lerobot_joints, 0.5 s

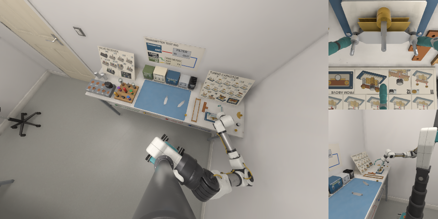R joints 38 46 -60 114 33 -66 -20, 636 -156 70, 54 20 -82, 7 96 29, 120, tips 0 -68 199, 60 36 200, -53 31 200. Torso joints 457. Base. Camera 23 26 1104, 28 23 -93, 61 -79 0
{"j1.pos": 38.4, "j2.pos": 46.3, "j3.pos": -59.5, "j4.pos": 114.2, "j5.pos": 32.8, "j6.pos": -65.7, "j7.pos": -19.5, "grip.pos": 69, "thumb_x.pos": 0.0, "thumb_y.pos": -67.8, "thumb_z.pos": 199.3, "index_x.pos": 60.3, "index_y.pos": 35.9, "index_z.pos": 199.5, "middle_x.pos": -53.2, "middle_y.pos": 30.7, "middle_z.pos": 200.0, "t1.pos": 457.1, "forward.pos": 0.0, "left.pos": 0.0, "turn_left.pos": 0.0}

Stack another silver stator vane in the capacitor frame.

{"j1.pos": 37.8, "j2.pos": 46.1, "j3.pos": -59.8, "j4.pos": 113.3, "j5.pos": 32.2, "j6.pos": -64.8, "j7.pos": -19.7, "grip.pos": 68, "thumb_x.pos": 0.0, "thumb_y.pos": -66.8, "thumb_z.pos": 199.3, "index_x.pos": 61.2, "index_y.pos": 36.0, "index_z.pos": 199.5, "middle_x.pos": -52.7, "middle_y.pos": 30.6, "middle_z.pos": 199.8, "t1.pos": 457.1, "forward.pos": 0.0, "left.pos": -0.1, "turn_left.pos": 0.0}
